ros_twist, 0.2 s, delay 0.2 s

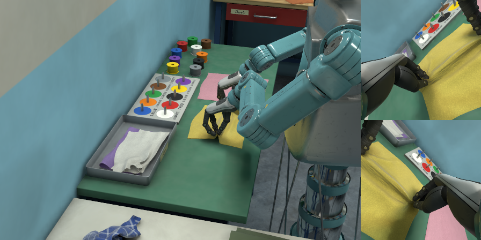R 343 -320 29, 0 -4 -100, 100 -9 1, 0, tips 14 34 124, 25 46 124, 5 49 125. L 360 -132 28, 0 1 -100, -100 9 0, 0, tips 16 -39 123, 26 -49 125, 4 -53 124. Base. Camera 229 1361 917, 15 -86 -49, -98 -18 2

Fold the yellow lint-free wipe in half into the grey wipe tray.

right_twist: {linear: {x: 0.001, y: -0.001, z: 0.010}, angular: {x: 0.00, y: 0.00, z: 0.00}}
right_gripper: {position: 0.000}
right_thumb: {thumb_x: 0.000, thumb_y: 0.000, thumb_z: 0.000}
right_index: {index_x: 0.000, index_y: 0.000, index_z: 0.000}
right_middle: {middle_x: -0.002, middle_y: -0.007, middle_z: 0.003}
left_twist: {linear: {x: 0.001, y: -0.001, z: 0.009}, angular: {x: 0.00, y: 0.00, z: 0.00}}
left_gripper: {position: 0.000}
left_thumb: {thumb_x: 0.000, thumb_y: 0.000, thumb_z: 0.000}
left_index: {index_x: 0.000, index_y: 0.000, index_z: 0.000}
left_middle: {middle_x: 0.000, middle_y: 0.000, middle_z: 0.000}
cmd_vel: {linear: {x: 0.000, y: 0.000}, angular: {z: 0.00}}
